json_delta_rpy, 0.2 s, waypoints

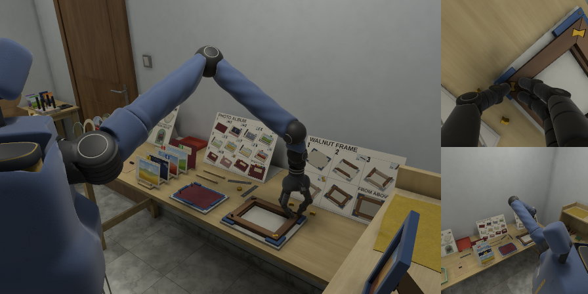R 177 -941 55, 0 -2 -100, 11 99 -2, 14, tips 0 -20 177, 15 17 178, -15 17 178. Base. Camera -906 -435 874, 90 -17 -41, -20 -98 -4

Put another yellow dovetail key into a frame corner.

{"arm": {"position": {"x": 1.6, "y": 13.1, "z": 1.5}, "grip": 0.14, "thumb": {"thumb_x": 0.0, "thumb_y": -3.5, "thumb_z": -0.1}, "index": {"index_x": 0.0, "index_y": 3.5, "index_z": 0.0}, "middle": {"middle_x": 0.0, "middle_y": 2.9, "middle_z": 0.0}}}
